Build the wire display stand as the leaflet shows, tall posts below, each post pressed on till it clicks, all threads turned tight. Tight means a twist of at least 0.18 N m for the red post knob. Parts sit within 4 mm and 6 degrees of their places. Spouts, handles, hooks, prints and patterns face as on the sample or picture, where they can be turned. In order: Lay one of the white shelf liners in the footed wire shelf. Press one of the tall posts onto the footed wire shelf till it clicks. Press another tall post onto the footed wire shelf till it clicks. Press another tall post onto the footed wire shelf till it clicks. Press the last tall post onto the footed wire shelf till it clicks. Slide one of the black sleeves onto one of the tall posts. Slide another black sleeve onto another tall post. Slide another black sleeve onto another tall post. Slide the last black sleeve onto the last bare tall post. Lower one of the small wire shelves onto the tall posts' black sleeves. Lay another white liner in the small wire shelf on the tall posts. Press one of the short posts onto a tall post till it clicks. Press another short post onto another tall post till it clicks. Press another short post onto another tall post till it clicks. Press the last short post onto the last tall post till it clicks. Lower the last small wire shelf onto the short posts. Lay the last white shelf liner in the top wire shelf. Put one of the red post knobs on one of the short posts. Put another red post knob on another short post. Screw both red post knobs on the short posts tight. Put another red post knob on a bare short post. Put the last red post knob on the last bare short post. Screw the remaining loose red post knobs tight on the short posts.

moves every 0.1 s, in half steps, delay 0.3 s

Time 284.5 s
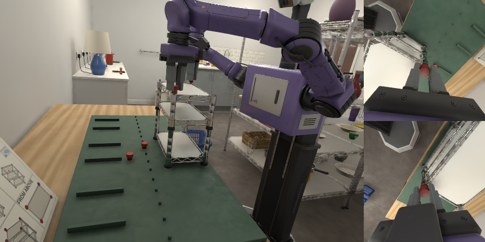C518 R513530486500600499444500417024e525495567 L498530419500600500417500445024e580487407

R500500500500642500500e534452497 L500500500500630500500e489532480
R500500500500642500500 L500500500500632500500
R500500500500642500500e539452493 L500500500501632498500
R500500500500642500500 L500500500501632498500
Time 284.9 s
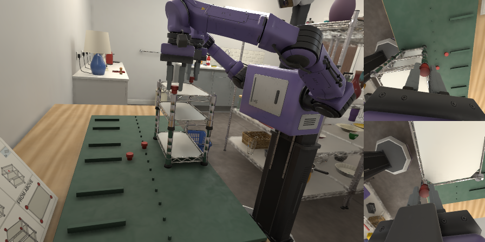C518 R513530486500600499402500483024e530487568 L498530419500600500401500516024e578491404

R500500500500642500500e544452487 L499500502501632498500
R500500500500642500500 L499500502500632500500
R500500500500642500500e551454480 L499500502500632500500e487534494
R500500500500642500500 L499500502500632500500
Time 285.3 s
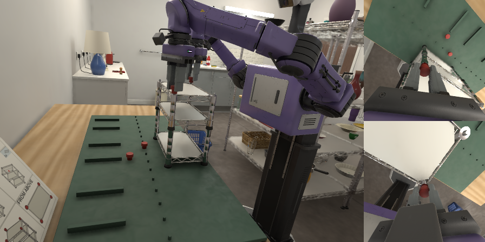C518 R513530486499600500419500559024e537479567 L498530419500600500438500579024e577496401

R500500500500634500510e553458474 L499500502500624500510
R500500500500596500500 L499500502500590500500
R499500502500554500500 L499502502500550500500
L500502500
